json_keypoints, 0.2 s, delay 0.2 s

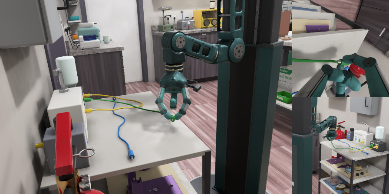R 391 1 45, 53 38 -76, 59 47 65, 22, tips 0 29 104, 13 7 149, -12 7 148. Base. Camera 897 447 350, -63 -70 -33, -73 68 -7
{"arm": {"points": [327.2, -45.4, 135.7, 378.5, -9.3, 31.3, 403.2, 10.4, 58.5], "thumb": [0.0, 29.3, 104.3], "index": [12.7, 7.3, 148.7], "middle": [-11.7, 6.8, 147.8]}, "base": [0.0, 0.0, 0.000]}

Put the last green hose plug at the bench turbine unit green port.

{"arm": {"points": [320.3, -68.7, 139.6, 391.7, -52.4, 43.6, 410.5, -48.4, 61.9], "thumb": [0.0, 29.2, 104.4], "index": [-1.6, -1.3, 139.4], "middle": [2.6, -0.8, 138.2]}, "base": [0.1, 0.0, 0.000]}
